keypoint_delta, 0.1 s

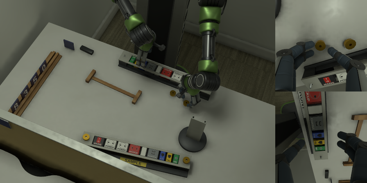R 91 1431 1113, 0 100 0, -41 0 -91, 73, tips 0 -46 145, 12 44 147, -12 44 146. L 276 1503 939, 0 100 1, -64 0 77, 30, tips 0 24 145, 12 -23 146, -12 -23 146. Base. Camera 1543, 3 84 54, 100 -4 0

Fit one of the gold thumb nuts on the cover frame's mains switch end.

R500500500502500504498500496t500500500i500500500m500500500 L500521501495499504503499494t500504500i500498500m500497500 B500500500
